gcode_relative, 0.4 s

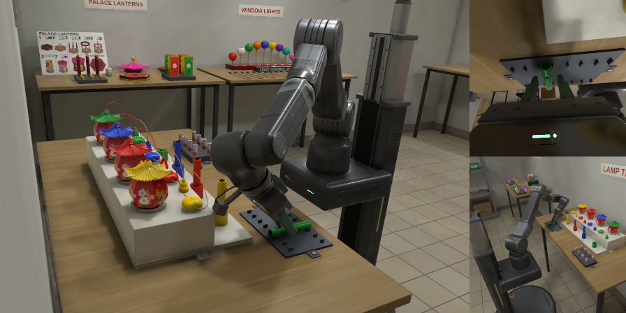R 496 356 29, -59 1 -81, -3 -100 0, 38. Base. Camera 977 973 460, -46 -82 -34, -88 48 5

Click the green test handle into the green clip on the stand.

G91 G1 X-0.3 Y0.5 Z-4.0 A0.0 B0.0 C0.0 S0.4
